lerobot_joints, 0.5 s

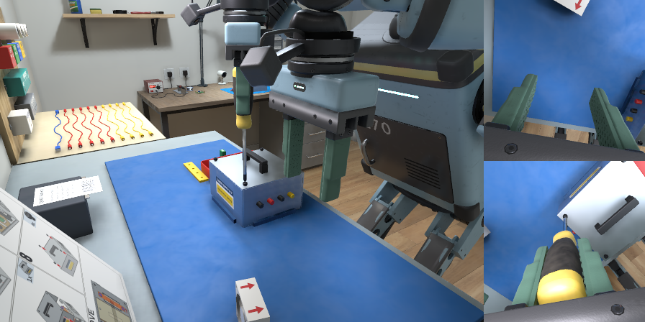R joints 154 -2 -107 58 -54 94 88, 544 30 247, 2 -1 -100, -51 -86 0, 29. L joints 148 36 -103 83 -68 96 -133, 561 224 202, 0 -1 -100, 1 -100 1, 55. Torso joints 358. Base. Camera 779 472 365, -42 -81 -40, -88 47 -1
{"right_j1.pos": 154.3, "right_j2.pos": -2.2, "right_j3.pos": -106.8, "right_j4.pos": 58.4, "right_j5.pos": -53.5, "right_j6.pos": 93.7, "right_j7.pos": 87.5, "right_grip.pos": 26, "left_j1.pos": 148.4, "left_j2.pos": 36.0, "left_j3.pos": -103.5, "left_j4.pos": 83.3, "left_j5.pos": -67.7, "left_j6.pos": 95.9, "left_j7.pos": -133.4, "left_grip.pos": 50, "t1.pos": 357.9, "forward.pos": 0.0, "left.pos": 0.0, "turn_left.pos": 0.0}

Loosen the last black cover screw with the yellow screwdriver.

{"right_j1.pos": 158.0, "right_j2.pos": -4.5, "right_j3.pos": -114.4, "right_j4.pos": 56.5, "right_j5.pos": -45.8, "right_j6.pos": 92.2, "right_j7.pos": 130.4, "right_grip.pos": 0, "left_j1.pos": 148.6, "left_j2.pos": 36.0, "left_j3.pos": -103.4, "left_j4.pos": 83.2, "left_j5.pos": -67.6, "left_j6.pos": 96.1, "left_j7.pos": -133.4, "left_grip.pos": 50, "t1.pos": 356.4, "forward.pos": 0.1, "left.pos": -0.1, "turn_left.pos": 0.0}
